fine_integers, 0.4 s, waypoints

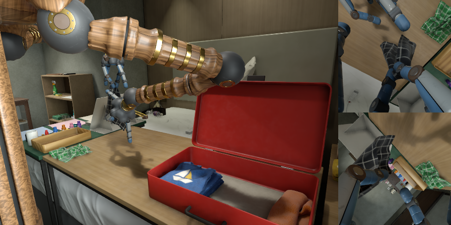R 494 158 228, 30 83 -47, -95 25 -17, 40, tips 0 -30 179, 145 0 159, 0 30 179, -145 0 159. L 568 256 388, 0 0 -100, -99 15 0, 0, tips 0 11 182, 116 0 177, -1 -7 182, -115 0 177. Base. Camera -184 -768 502, 75 63 -23, 64 -77 -4
49386,15787,22794,-13778,16168,6273,3993,0,-3002,17900,14465,-6,15884,-11,2952,17864,-14456,-27,15894,56808,25587,38820,20451,-23817,16,0,0,1107,18240,11597,28,17704,-100,-653,18228,-11532,4,17682,0,0,0

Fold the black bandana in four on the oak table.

49978,18375,22392,-14184,14625,6840,4020,0,-3100,17836,14587,33,15757,7,3020,17920,-14677,-33,15739,56836,25647,38810,20558,-23744,17,0,0,-1289,16847,11560,28,17721,21,2312,16447,-11539,4,17676,13,11,4
